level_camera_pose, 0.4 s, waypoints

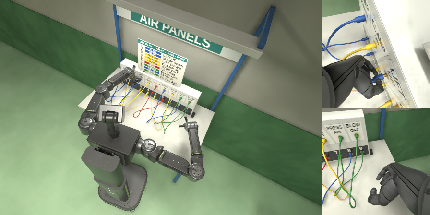R 284 1161 664, -56 78 28, 80 42 42, 14, tips 14 21 91, 14 58 91, 6 37 63, -8 34 56, -17 33 50. L -83 1202 1152, 80 58 13, 59 -75 -32, 5, tips 15 -25 92, 15 -48 92, 5 -38 52, -9 -37 46, -18 -36 42. Base. Camera 2212, 8 81 58, 99 -10 0
R571790416444578528580542542014t500500500i500500500m500500500r500500500l500500500 L479800538580558513559425468005t500500500i500500500m500500500r500500500l500500500 B500500500

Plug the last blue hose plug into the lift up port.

Rt500499500i500501500l500500499 L480801539580558513559425469000t504483490i503514490
